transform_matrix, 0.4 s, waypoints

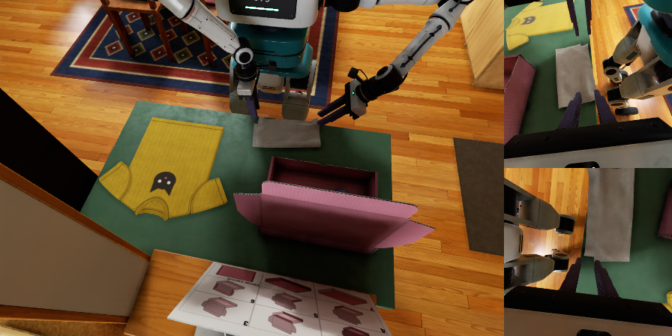R 275 -6 57, 3 12 -99, 100 2 3, 32. L 265 241 55, 7 -64 -77, -100 -8 -3, 32. Base. Camera 968 180 903, -46 -15 -87, -22 97 -5
right matrix: -0.026 0.999 0.027 0.275 0.993 0.022 0.116 -0.006 0.115 0.030 -0.993 0.057; gripper: 0.032
left matrix: 0.044 -0.996 0.074 0.265 -0.766 -0.081 -0.637 0.241 0.641 -0.029 -0.767 0.055; gripper: 0.032
base: 0.000 0.000 0.000

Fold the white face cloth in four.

right matrix: -0.071 0.997 0.001 0.296 0.994 0.070 0.089 -0.018 0.089 0.008 -0.996 0.090; gripper: 0.038
left matrix: 0.181 -0.976 0.120 0.284 -0.825 -0.217 -0.521 0.244 0.535 -0.005 -0.845 0.087; gripper: 0.038
